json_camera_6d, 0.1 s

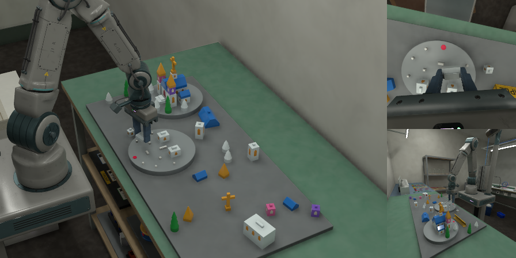R -163 19 1853, 0 79 61, -67 -45 59, 37. Base. Camera 2052, 0 -79 -61
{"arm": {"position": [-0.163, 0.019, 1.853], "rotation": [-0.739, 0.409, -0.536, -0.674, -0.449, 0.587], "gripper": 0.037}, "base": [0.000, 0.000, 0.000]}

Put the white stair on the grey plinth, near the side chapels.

{"arm": {"position": [-0.154, 0.033, 1.844], "rotation": [-0.835, 0.333, -0.438, -0.550, -0.506, 0.664], "gripper": 0.027}, "base": [0.000, 0.000, 0.000]}
